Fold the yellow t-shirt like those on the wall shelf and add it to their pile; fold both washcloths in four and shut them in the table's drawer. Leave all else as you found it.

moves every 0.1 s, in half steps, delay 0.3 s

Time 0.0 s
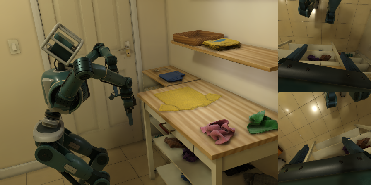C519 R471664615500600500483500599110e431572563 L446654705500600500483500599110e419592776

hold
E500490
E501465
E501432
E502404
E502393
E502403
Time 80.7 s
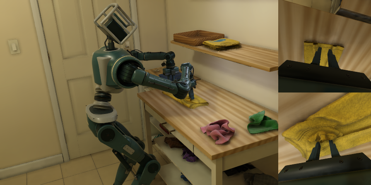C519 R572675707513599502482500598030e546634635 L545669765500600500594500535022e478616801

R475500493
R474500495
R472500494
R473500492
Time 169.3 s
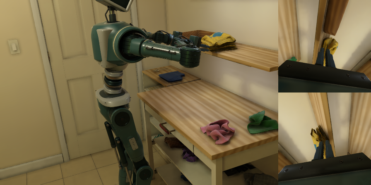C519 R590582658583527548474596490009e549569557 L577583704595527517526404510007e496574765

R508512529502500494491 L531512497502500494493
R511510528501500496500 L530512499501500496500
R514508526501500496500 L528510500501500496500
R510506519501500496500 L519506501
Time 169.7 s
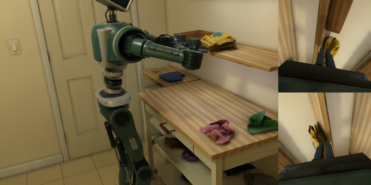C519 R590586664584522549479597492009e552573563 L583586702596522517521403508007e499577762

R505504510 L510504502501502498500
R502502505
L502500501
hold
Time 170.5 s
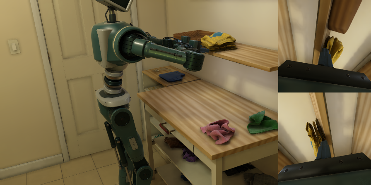C519 R592588670585519549482598493000e554576569 L589589702597519517518402507000e500579760

R504500501 L502500501
R506498502
R508498501 L504500501
R510500502 L504500501
R512500502 L504498501
R511500504 L506498502
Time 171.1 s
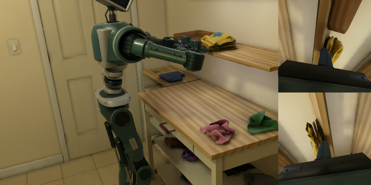C519 R593588671585519549482598493000e554576569 L590589702597519517518402507000e501579760

R509500504 L506500502
R510500502 L504502501
R512500502 L504500501
R511500504 L504500501
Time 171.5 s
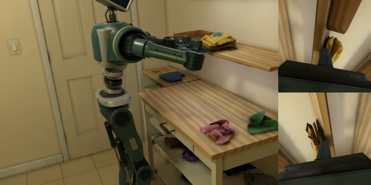C519 R595588671585519549482598493000e554576569 L591588703597519517518402507000e501578760

R509500504 L506500502
R510500502
R512500502501498498500 L504500501
R511500504 L504500501
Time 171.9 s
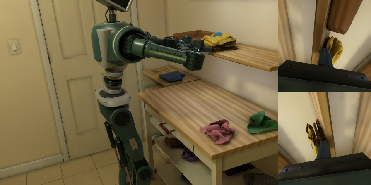C519 R598588672585519549482598493000e555576570 L591588703597519517518402507000e501578760

R511502504 L506500502
R511500504e504492506 L506500502
R512500502 L506500502e503494499
R509500504 L504500501e503494499
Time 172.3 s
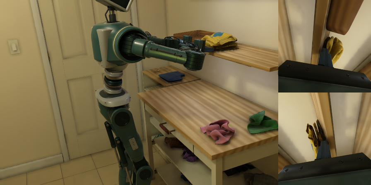C519 R600588672585518550483598494000e555576570 L592588703597519517518402507000e501578760

R509500504 L504500501501500498500e503496499
R509500504 L504500501
R509500504 L504500501
R507500503
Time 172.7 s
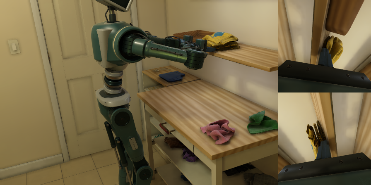C519 R602588673585518550483598493000e555575571 L593588704597519517518402507000e501577759

L502500501
hold
R502500501
hold
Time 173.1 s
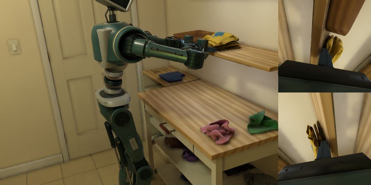C519 R604588674585518550483598494000e556575571 L594588704597518517517402506000e501577759

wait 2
R503500499 L501500503
R506500500 L507500505
R510500502 L511500504499498502500
R512500502499500502500 L511500504
R508500501 L507500503
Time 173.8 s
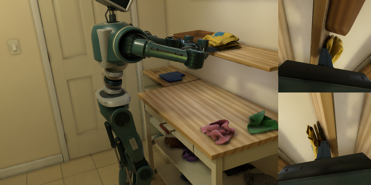C519 R605588674585518550483598494000e556575571 L594588704597518517517402506000e501577759

hold
hold
hold
hold
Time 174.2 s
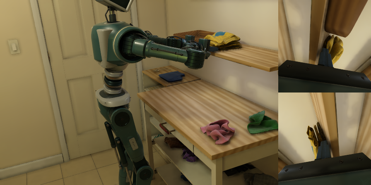C519 R607588674584519550482598493000e556575572 L596588705597519518518402507000e502577759

hold
L498500499
R496500499 L494500500
R493498497 L490498498502502501500
R489498496 L487498495
R487496495497502501500 L483498494501500503500
R483496494 L479496494
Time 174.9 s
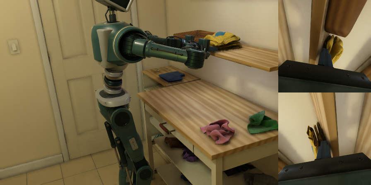C519 R606588674584519550482598493000e556575572 L596588705597519518518402507000e502577759

R481494493499500502500 L475494493501500503500
R478494492 L474494490
R476494489499500502500 L476490491501502503500
R474496488499500504510 L479488492503502503510
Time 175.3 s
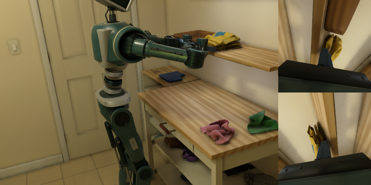C519 R603587673585520549481598492000e556574571 L591588704596520517520402506000e501577760

R475496486498502506506 L487486495509502505506
R476496485497502507508 L496484499516502508508
R479496482496502509500 L501478498520504510500
R481498478496502509507 L501474496522504510503
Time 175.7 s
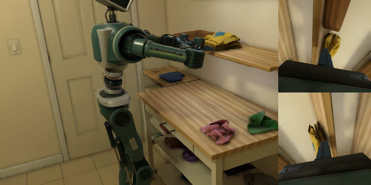C519 R597585670584523549479597492003e555573568 L586585702596522517522402503003e501576761

R484498475494504511500 L502470494522504510500
R487496472494504511500e493476478 L503466493523504513504e515452495
R489496468496502511500 L505464493523504513500e514450490
R487498465496502511505 L504464495524504511503e512454490
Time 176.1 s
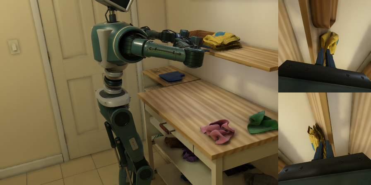C519 R593585666583530547472595489009e554572566 L586580701595527518529405488007e502570761

R489500466494502511500 L503466493522504510500
R491498467495504509503 L503466493522506510503
R492500465496504511500 L504472495524504511500
R491498467496502511503 L504476495524504511503
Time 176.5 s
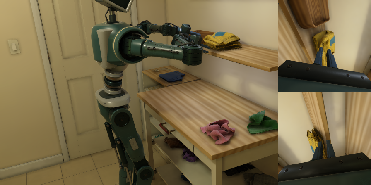C519 R590584659581538544464592486014e552568560 L587572700593532520536412470014e505560758

R490498469496502511500 L505482493524504511500
R488500470494502511503 L505486498522504510500
R487500472494502511500 L507492498523508513500
R488500474495502509503 L510496502525510514500
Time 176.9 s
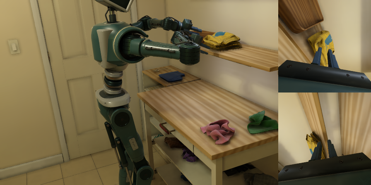C519 R588584651579546541457589484020e548565555 L588566698591536522542422454020e507552756

R488504474495504509500 L518498503527512512500
R487506472494502511500 L526498505527512512504
R487504472496502511500 L531496507527510514500
R487504472496502511505 L535496509527510514500
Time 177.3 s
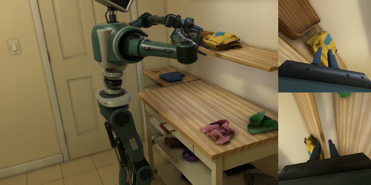C519 R585584645576553537450584481026e544562550 L590565698589540524545436438020e508546753

R488506474494502511500 L539498510526512512500
R488508474494502511503 L542498514527512512500
R488508476494502511500 L544498514527512514500
R488508474494502511503 L544498514527512514504e508480478
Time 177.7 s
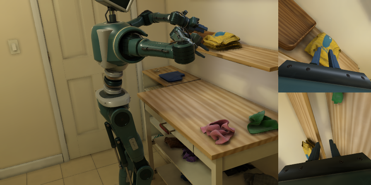C519 R582585639572561534443579479031e541561546 L597564700586544525545455423024e509542750

R490508475494502511500 L544498514527512512500
R491508478496502511503 L544498514527510512504
R491508479496504511500 L542500514527510514500
R492508482494502511503 L540500513525512514500
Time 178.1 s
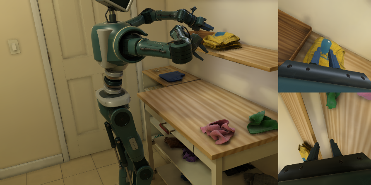C519 R580587633567568530437574476037e537560543 L607564703584547527541477412028e511539746

R493508485495502509500 L534502513516508508500
R494508487495502507503 L532506512507504503500
R495508490496502505500 L527512508
R495508490496502505500 L524514509
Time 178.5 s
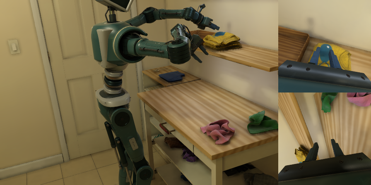C519 R578589629562574526431567474043e535559541 L616564706581550530535498406030e514537740

R496506492496502505500 L521514508
R498504495497502503503 L517514506
R497504497 L513512505
R497504497497500501500 L511508504
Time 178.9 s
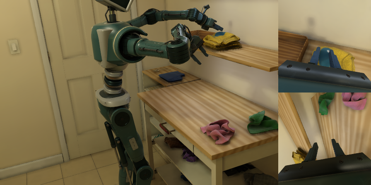C519 R577591627559577523427564473046e534559540 L622567708581550530534500406030e516539737

L507506503
R500502500 L504504501
L502502501
hold
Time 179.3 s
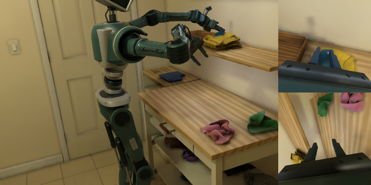C519 R576591626558578521427562473049e534559541 L625569709581550530534500406030e517541735

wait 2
L500502500
L500504500
L500506500
L500508500
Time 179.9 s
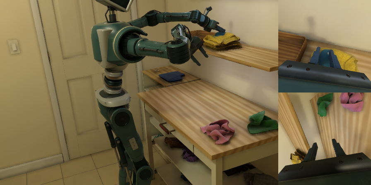C519 R576592626558578521427562473049e534559541 L625569709581550530534500406030e517542735

L500510500
L500510500
L500510500
L500512500
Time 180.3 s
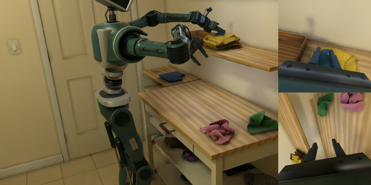C519 R576592626558578521427562473049e534559541 L625571709581550530534500406030e517543735

L500512500
L500512500
L499512502
L499512502
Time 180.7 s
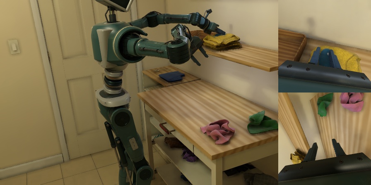C519 R576592626558578521427562473049e534559541 L625573709581550530534500406030e517544735

L500512500
L500512500
L500512500
L500510500
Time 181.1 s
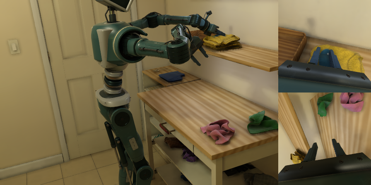C519 R576592626558578521427562473049e534559541 L625576709581550530534500406030e517545735

L500510500
L501510498
L502508501500498500500
L500506500
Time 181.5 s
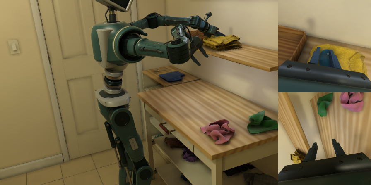C519 R576592626559578521427562473049e534559541 L625578709581550530534500406030e518546736

L500500500500500500500
hold
hold
hold
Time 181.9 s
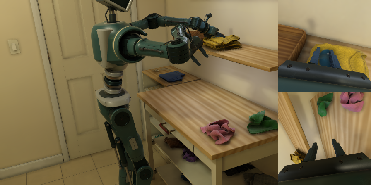C519 R576592626558578521427562473049e534559541 L625579709581550530535500406030e518547735

L500500500
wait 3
L500498500
L500494500
L500490500
L500486500
L498480499
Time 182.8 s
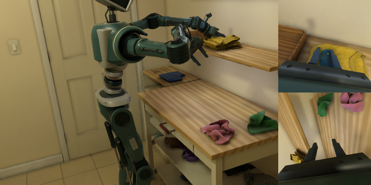C519 R576592626558578521427562473049e534559541 L625579709581550530535500406030e518547735

L496476499
L494476498
L493480497
L493486497
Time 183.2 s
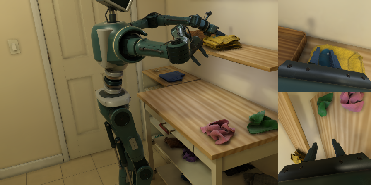C519 R576592626558578521427562473049e534559541 L625576709581550530535500406030e517545735

L493490497
L488490498
L482492496
L478494496
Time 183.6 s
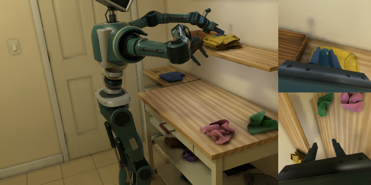C519 R576592626558578521427562473049e534559541 L623571709581550530535500406030e517543736

L477496493499500502497
L477496493
L476496495500500500500
L476496495
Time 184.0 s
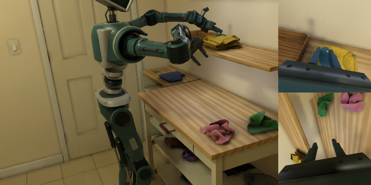C519 R576592626558578521427562473049e534559541 L620569708581550530535500406030e515541738

L476498495
L479502494
L482504496
L484510496500500500497
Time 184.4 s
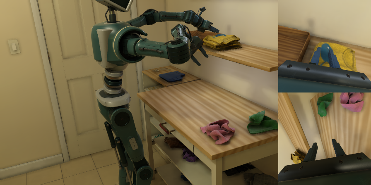C519 R576592626558578521427562473049e534559541 L614568707581550530534500406027e514540741

L485516499
L487518500
L492514499
L494508498
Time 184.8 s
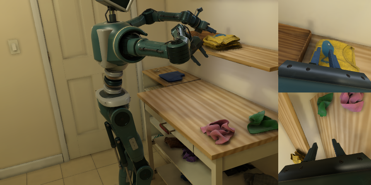C519 R576592626558578521427562473049e534559541 L610569705581550530534500406024e513540743

L496504499
hold
L500502500
hold
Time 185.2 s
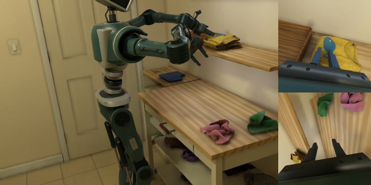C519 R576592626558578521427562473049e534559541 L608572705581550530534500406024e512541745

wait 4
L500504500
L500508500
L500510500
L500510500
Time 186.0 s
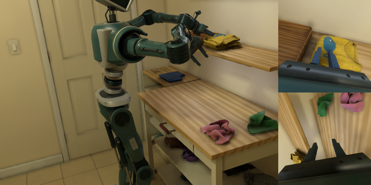C519 R576592626558578521427562473049e534559541 L608573705581550530534500406024e512541745

L500512500
L500512500
L500510500
L500510500
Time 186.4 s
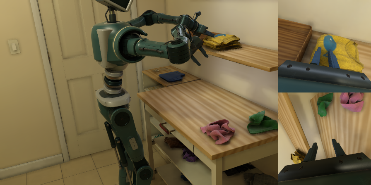C519 R576592626558578521427562473049e534559541 L608574705581550530534500406024e512542745

L500510500
L500510500
L500510500
L500508500
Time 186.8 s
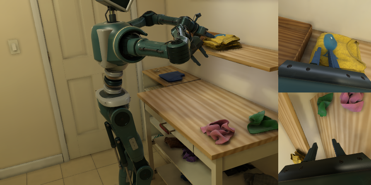C519 R576592626558578521427562473049e534559541 L608577705581550530534500406024e513543745

L500506500
Le501494496
hold
hold
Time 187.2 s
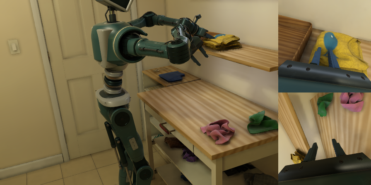C519 R576592626558578521427562473049e534559541 L608579705581550530534500406024e513544745

hold
L500496500
L500490500
L498482499
